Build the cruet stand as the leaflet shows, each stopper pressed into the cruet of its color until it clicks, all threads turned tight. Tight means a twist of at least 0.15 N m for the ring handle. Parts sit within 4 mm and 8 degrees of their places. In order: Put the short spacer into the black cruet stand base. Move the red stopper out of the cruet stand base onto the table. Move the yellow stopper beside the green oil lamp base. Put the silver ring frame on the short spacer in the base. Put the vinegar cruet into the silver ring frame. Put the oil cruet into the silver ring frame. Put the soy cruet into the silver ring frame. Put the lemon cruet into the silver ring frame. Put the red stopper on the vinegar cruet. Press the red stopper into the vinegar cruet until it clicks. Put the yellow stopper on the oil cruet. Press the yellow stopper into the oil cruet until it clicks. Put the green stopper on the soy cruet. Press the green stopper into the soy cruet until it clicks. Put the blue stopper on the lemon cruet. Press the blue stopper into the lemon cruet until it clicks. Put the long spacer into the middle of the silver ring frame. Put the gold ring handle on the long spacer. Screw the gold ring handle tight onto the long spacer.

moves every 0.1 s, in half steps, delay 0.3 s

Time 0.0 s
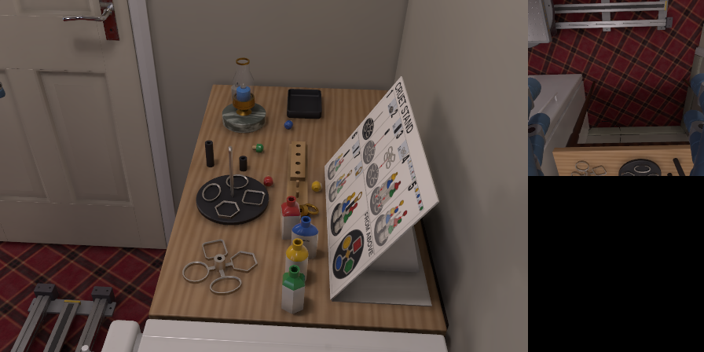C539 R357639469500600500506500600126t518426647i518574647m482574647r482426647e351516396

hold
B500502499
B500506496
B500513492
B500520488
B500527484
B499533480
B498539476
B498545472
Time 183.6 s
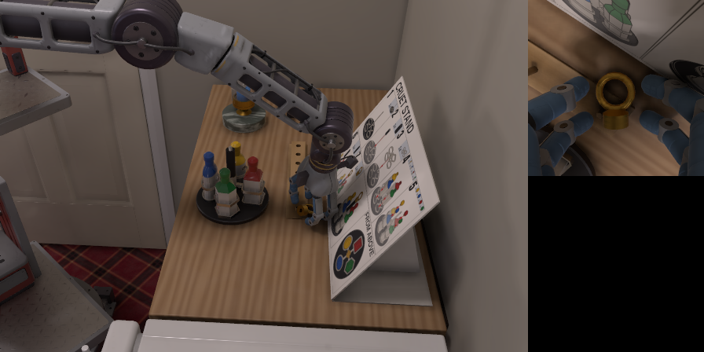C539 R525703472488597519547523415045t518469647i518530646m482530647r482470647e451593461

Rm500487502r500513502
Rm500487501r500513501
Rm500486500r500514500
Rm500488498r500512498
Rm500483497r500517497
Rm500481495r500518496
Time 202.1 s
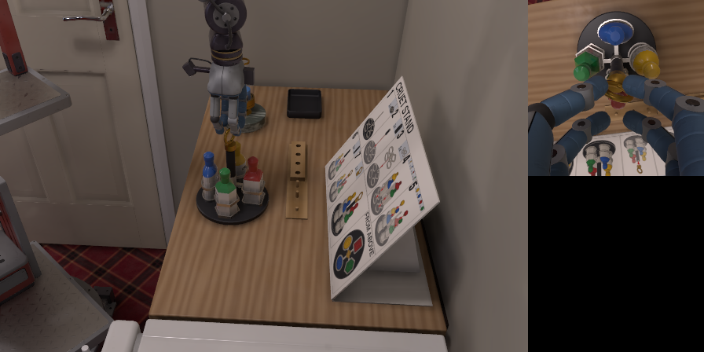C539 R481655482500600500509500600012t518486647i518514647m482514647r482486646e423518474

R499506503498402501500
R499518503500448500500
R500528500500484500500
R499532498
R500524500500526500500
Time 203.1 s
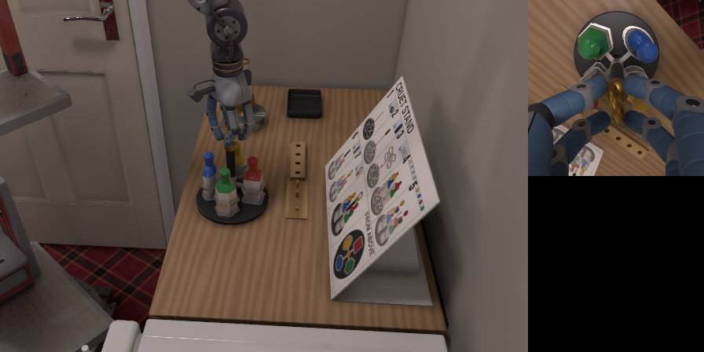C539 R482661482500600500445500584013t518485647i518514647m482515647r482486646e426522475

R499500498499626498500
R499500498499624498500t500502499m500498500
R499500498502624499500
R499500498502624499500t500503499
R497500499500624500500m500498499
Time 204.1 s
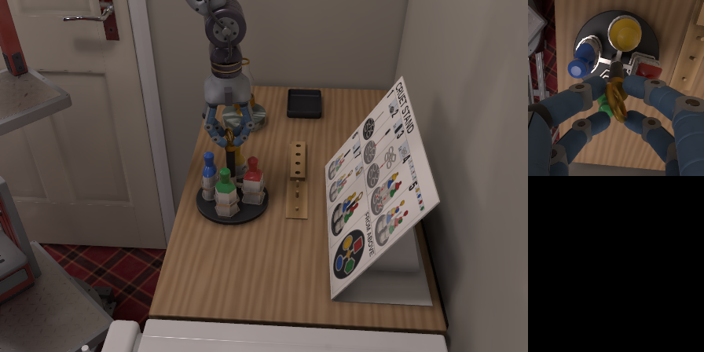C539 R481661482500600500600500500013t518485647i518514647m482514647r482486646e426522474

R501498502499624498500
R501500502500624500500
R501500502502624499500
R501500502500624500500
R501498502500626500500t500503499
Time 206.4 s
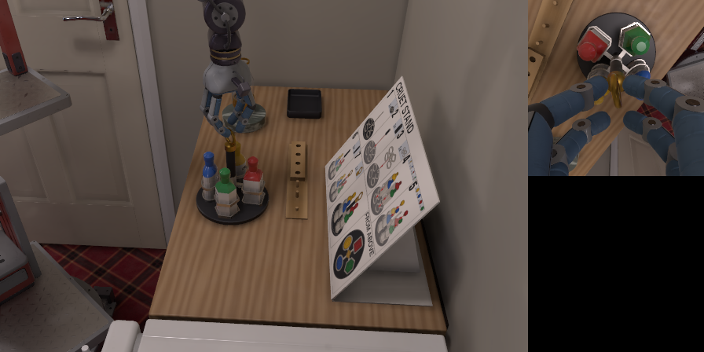C539 R481655483500600500413500450012t519486647i518514647m482514646r482486646e423518475

R499500498500382500500
R499500498500382500500
R499500498500382500500
R501500497498380501500
R501500497498380501500
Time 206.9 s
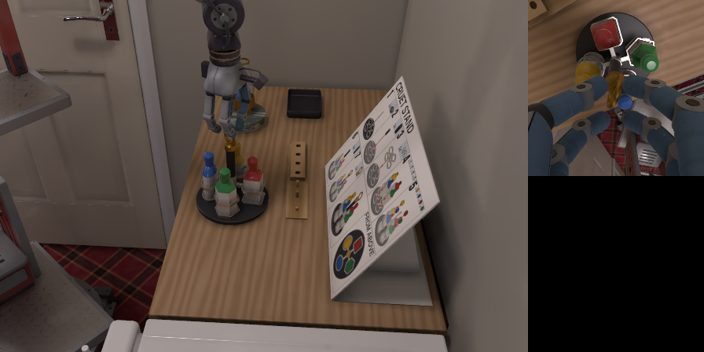C539 R480655482500600500465500406012t519486646i518514647m482514646r482486646e423518474

R502500499500380500500
R501500497500382500500
R501500497500382500500
R502500499500382500500
R502500499500380500500
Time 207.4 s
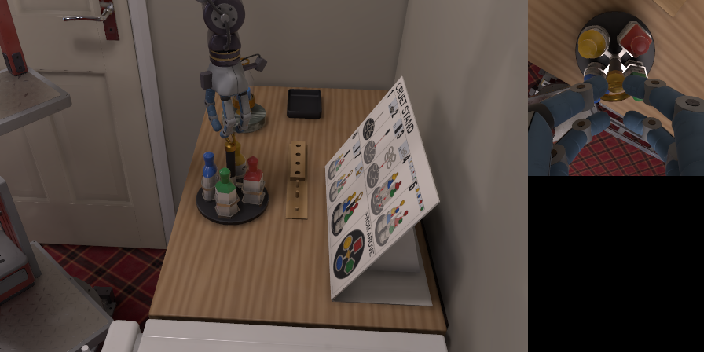C539 R480655482500600499563500422012t519486646i518514647m482514646r482486646e423518474

R503500501500380500500
R503500501500382500500
R503500501498382501500
R502500499498382501500
R501500502499380503500
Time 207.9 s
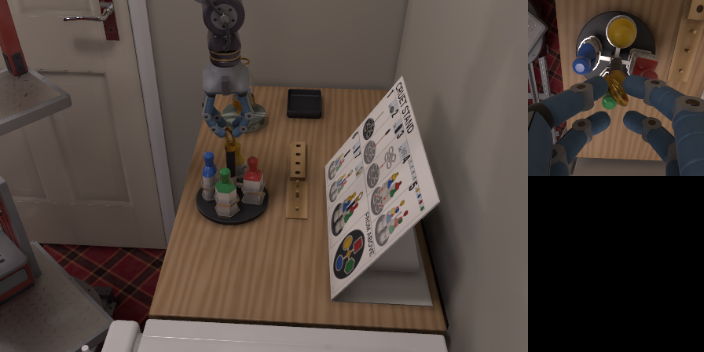C539 R481655482500600500599500514012t519486646i518514647m482514646r482486646e423518474

R501500502501380502500
R501500502500380500500
R501500502500382500500
R499502503500390500500
R499512503500428500500
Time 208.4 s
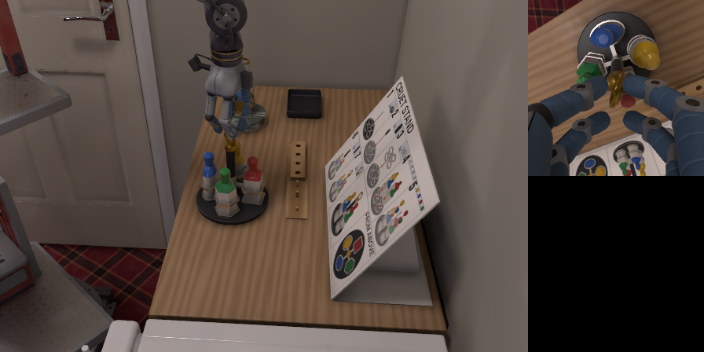C539 R481655482500600500539500592012t519486646i518514647m482514646r482486646e423518474

R500522500500468500500
R500530500
R500528500500508500500
R500520500500548500500
R501508497500590500500
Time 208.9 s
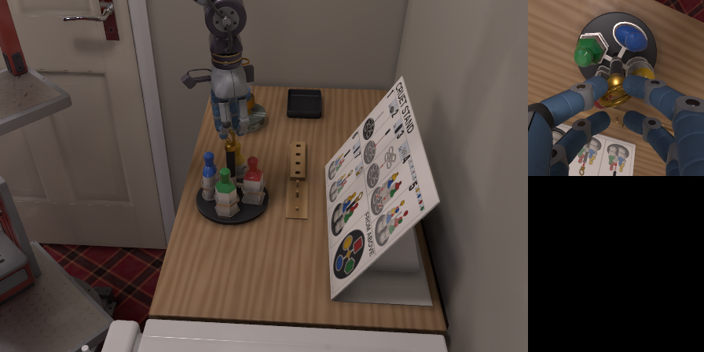C539 R481658482500600500467500594012t519486646i518514647m482514646r482486646e424519474

R501500497500616500500
R501500497500622500500
R499500498499622498500
R499500498499622498500
R499500498500620500500
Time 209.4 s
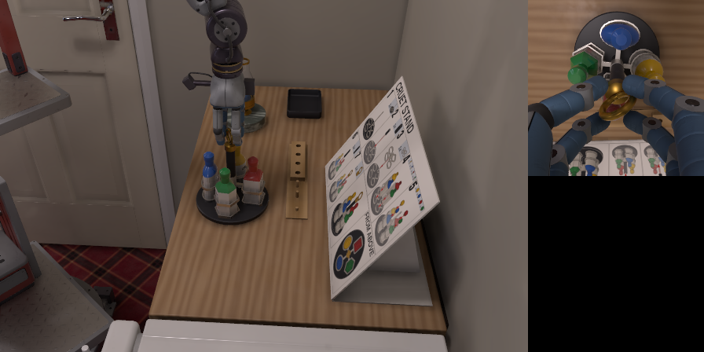C539 R481662482500600500517500599012t519486646i518514647m482514646r482486646e426522475

R499500498502620499500
R497500499500622500500
R497500499500622500500i500500499
R499500498500622500500
R497500499500622500500
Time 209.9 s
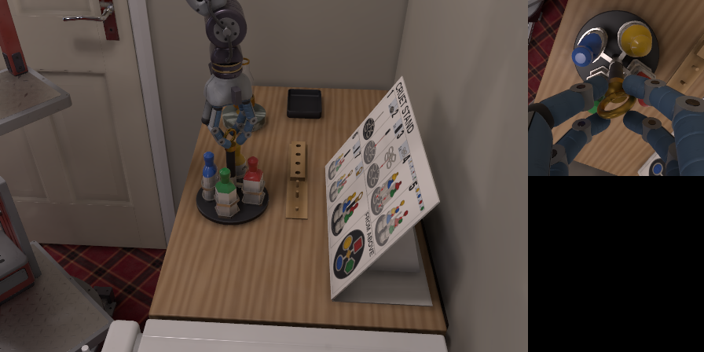C539 R481662482500600500594500535012t519486646i518514647m482514646r482486646e426522474

R498500501500622500500
R498500501499620498500
R498500501499620498500
R499500503500622500500
R499500503502622499500i500500501
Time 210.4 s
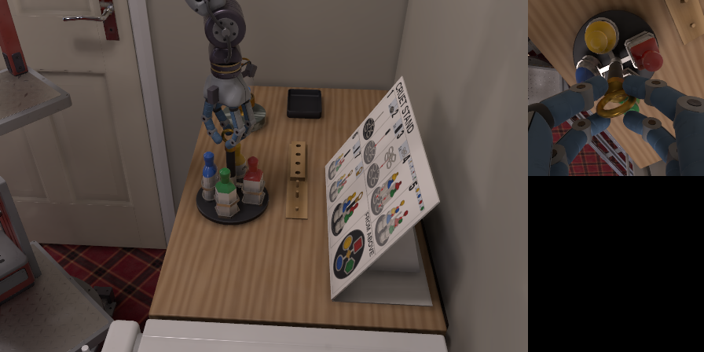C539 R480662482499600500582500443012t519486646i518514646m482514646r482486646e426522474

R499500503500622500500
R499498503500622500500i500501501
R502500504500622500500
R501500502500620500500
R501498502500612500500
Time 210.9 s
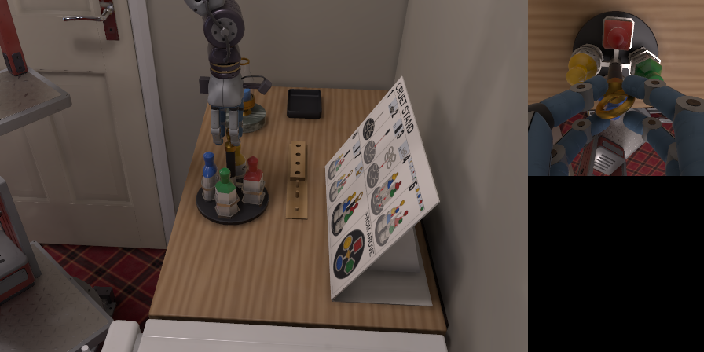C539 R480662482500600500481500402012t519486646i518514646m482514646r482486646e426521475

R500486500500570500500
R500474500500522500500
R500468500500492500500
R500472500500486500500
R500484500500490500500
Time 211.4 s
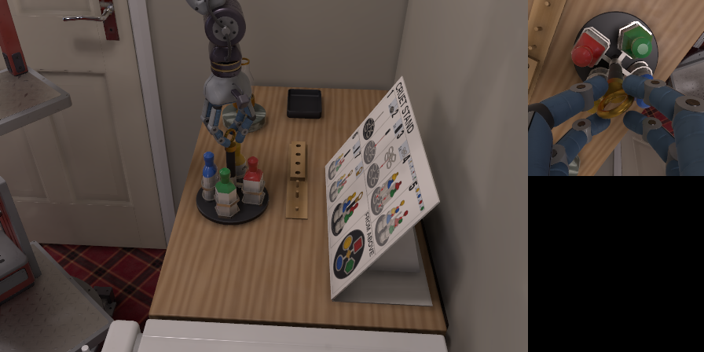C539 R481661483500600500410500456012t519486646i518514647m482514646r482486646e425521475

hold
hold
R500500500500502500500
R500500500500494500500
R500502500500456500500
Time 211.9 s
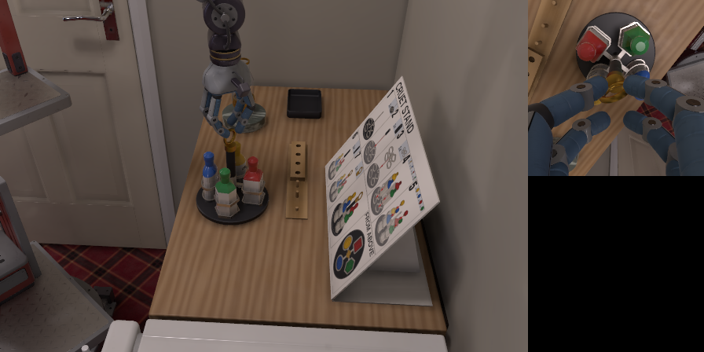C539 R480655483500600500413500450013t519486646i518515647m482514646r482486646e423518474

R498502501500412500500
R497500499500386500500
R499498498500380500500
R500500496500378500500
R501500497500378500500
R499500498500378500500
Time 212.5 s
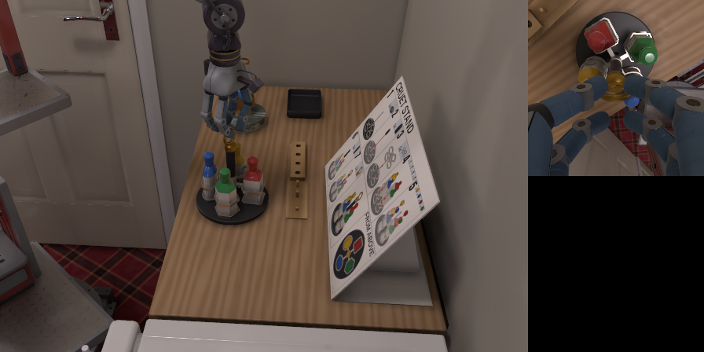C539 R480655483500600500447500415013t519486646i518515647m482514646r482486646e423518474

R501500497500380500500
R501500497500380500500
R501500497500380500500
R502500499500378500500
R502500499500378500500
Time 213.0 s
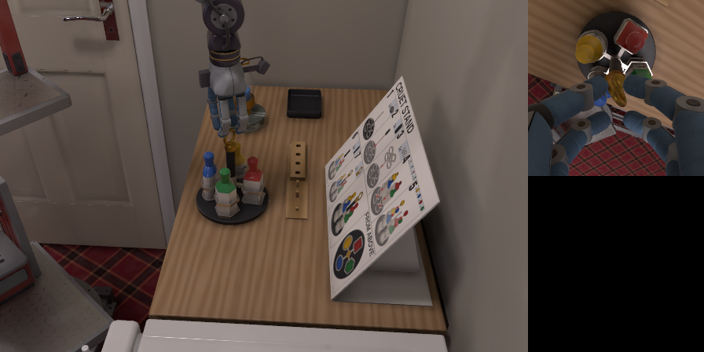C539 R480655482500600500548500412013t519486646i518515647m482514646r482486646e423518474

R502500499500378500500
R502500499500380500500
R503500501498380501500
R503500501498380501500
R503500501500378500500
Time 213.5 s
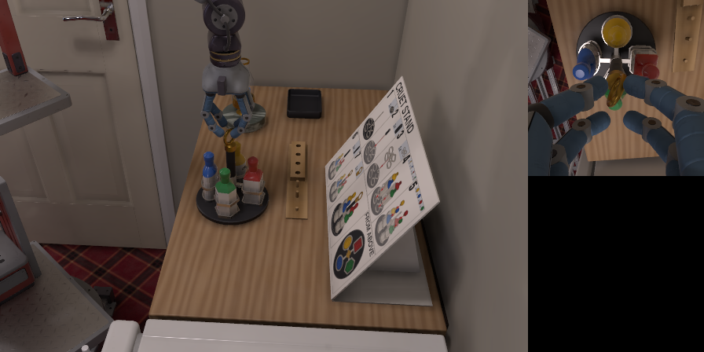C539 R481655482500600500599500487013t519486646i518515647m482514646r482486646e423518474

R503500501500378500500
R501500502500380500500
R500500504500380500500
R501500502500380500500
R501500502498378501500
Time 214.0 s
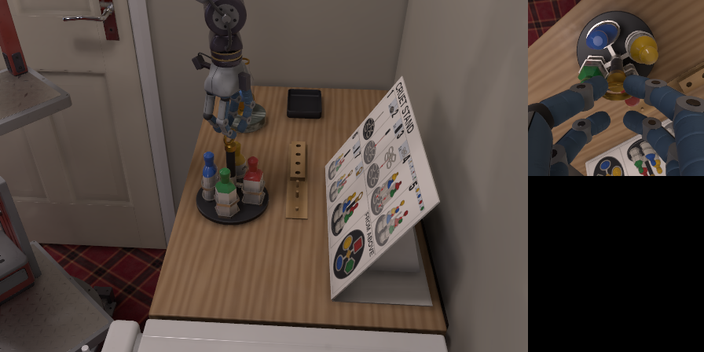C539 R481655482500600500552500586013t519486646i518515647m482514646r482486646e423518474

R499500503498378501500
R497502504500386500500
R498512501500426500500
R500524500500470500500
R500532500
